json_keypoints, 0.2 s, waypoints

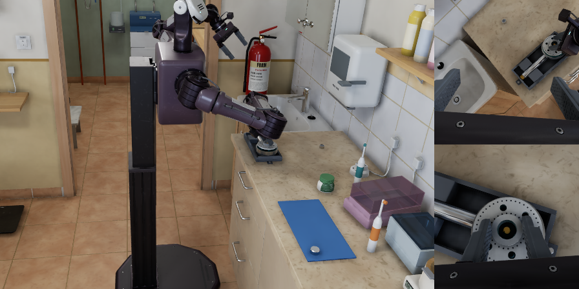R 460 71 79, 56 25 -79, 41 -91 0, 37. L 337 272 447, 64 -22 -73, -64 -68 -36, 110. Base. Camera -139 -1762 997, 17 88 -45, 98 -17 5
{"right": {"points": [393.0, 41.6, 174.0, 448.1, 97.2, 78.8, 471.3, 45.6, 78.8]}, "left": {"points": [260.0, 298.1, 535.4, 296.0, 227.4, 424.3, 378.8, 316.2, 470.6]}, "base": [0.0, 0.0, 0.000]}

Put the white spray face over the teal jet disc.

{"right": {"points": [392.4, 41.7, 162.6, 449.4, 92.9, 67.2, 468.6, 49.7, 67.3]}, "left": {"points": [259.9, 298.5, 535.2, 295.9, 227.9, 424.0, 378.7, 316.8, 470.6]}, "base": [0.5, 0.5, 0.001]}
